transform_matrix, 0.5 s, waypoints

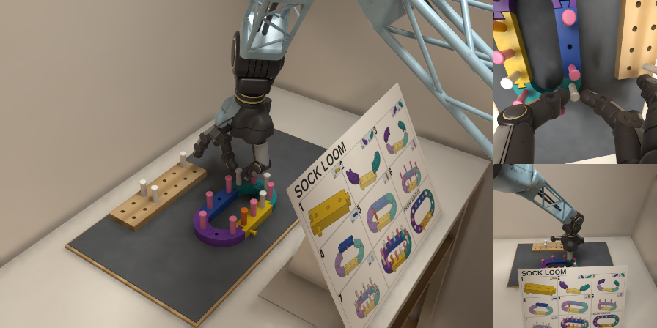R 782 -309 75, 13 -3 -99, 98 -13 13, 14, tips 0 -20 176, 30 95 176, 0 17 179, -30 96 176. Base. Camera 205 522 823, 45 -67 -59, -82 -57 2
matrix: 0.134 0.982 0.130 0.782 0.991 -0.132 -0.028 -0.309 -0.010 0.132 -0.991 0.075; gripper: 0.014; thumb: 0.000 -0.020 0.176; index: 0.030 0.095 0.176; middle: 0.000 0.017 0.179; ring: -0.030 0.096 0.176
base: 0.000 0.000 0.000

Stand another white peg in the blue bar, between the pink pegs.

matrix: 0.034 0.991 0.132 0.791 0.999 -0.033 -0.014 -0.307 -0.010 0.132 -0.991 0.102; gripper: 0.021; thumb: 0.000 -0.023 0.176; index: 0.030 0.116 0.164; middle: 0.000 0.021 0.179; ring: -0.030 0.114 0.166
